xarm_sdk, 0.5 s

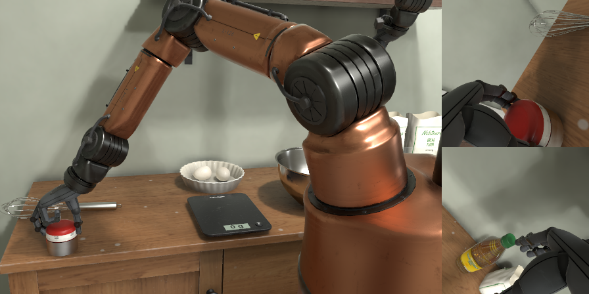R 566 -259 1166, 0 0 -100, 100 0 0, 81, tips 13 -10 103, 18 89 104, 3 90 105, -11 90 102. L 375 585 850, 1 0 -100, -22 -98 0, 55, tips 13 -2 105, 20 -69 105, 5 -69 105, -9 -34 50. Camera -474 480 1280, 92 -26 -29, -26 -96 3
right.set_servo_cartesian([566.3, -259.0, 1165.7, -180.0, 0.0, 90.0])
right.set_gripper_position(850)
right.move_thumb(12.5, -10.3, 103.3)
right.move_index(17.8, 89.0, 104.3)
right.move_middle(3.3, 89.6, 105.3)
right.move_ring(-10.6, 89.9, 102.2)
left.set_servo_cartesian([375.1, 584.6, 849.5, -180.0, -0.4, -12.8])
left.set_gripper_position(575)
left.move_thumb(12.6, -1.8, 105.1)
left.move_index(20.1, -68.6, 105.4)
left.move_middle(5.3, -69.3, 104.9)
left.move_ring(-8.5, -33.7, 50.4)

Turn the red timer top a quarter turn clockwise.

right.set_servo_cartesian([566.3, -259.2, 1165.7, -180.0, 0.0, 90.0])
left.set_servo_cartesian([374.6, 584.9, 839.2, -179.8, -0.5, -13.8])
left.set_gripper_position(421)
left.move_thumb(14.4, -34.6, 101.0)
left.move_index(18.1, -50.8, 102.4)
left.move_middle(5.3, -54.1, 101.0)
left.move_ring(-8.5, -34.3, 48.2)
